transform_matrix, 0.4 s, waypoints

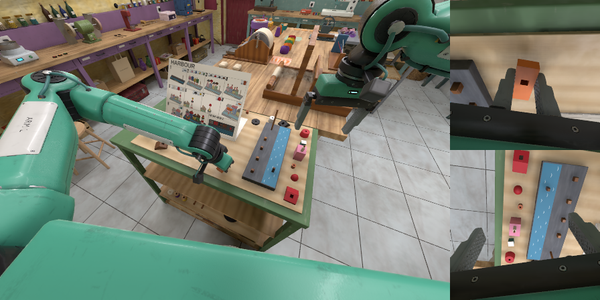R 461 -199 284, 0 0 -100, 0 100 0, 110. L 458 65 55, 31 -17 -94, 50 87 0, 25. Base. Camera 132 10 541, 64 9 -76, 14 -99 0
right matrix: -1.000 0.001 -0.002 0.461 0.001 1.000 0.001 -0.199 0.002 0.001 -1.000 0.284; gripper: 0.110
left matrix: -0.811 0.499 0.305 0.458 0.469 0.867 -0.171 0.065 -0.350 0.005 -0.937 0.055; gripper: 0.025
base: 0.000 0.000 0.000

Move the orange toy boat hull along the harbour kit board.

right matrix: -1.000 0.001 -0.001 0.461 0.001 1.000 0.000 -0.199 0.001 0.000 -1.000 0.284
left matrix: -0.811 0.499 0.305 0.458 0.470 0.866 -0.170 0.065 -0.349 0.005 -0.937 0.046; gripper: 0.000
